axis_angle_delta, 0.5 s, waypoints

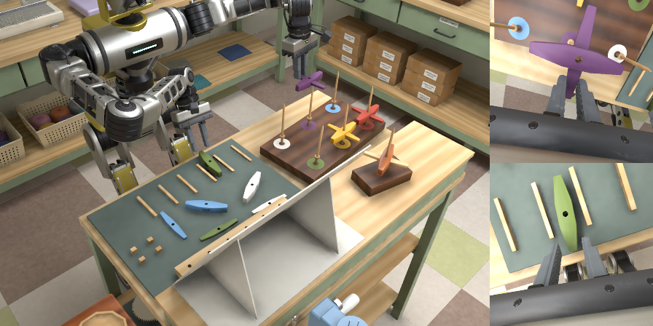R 289 48 55, 42 -3 -91, -7 -100 0, 30. L 356 381 211, 11 1 -99, 14 -99 0, 15. Base. Camera 1229 -530 964, -58 46 -67, 62 78 0

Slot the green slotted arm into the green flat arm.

right position: 0.0 0.0 -2.8; rotation: 0.55 -0.52 0.65 0.5; gripper: 0.0
left position: 1.0 1.0 -2.0; rotation: 0.66 -0.73 -0.15 0.2; gripper: 0.0
base: 0.0 0.0 0.0
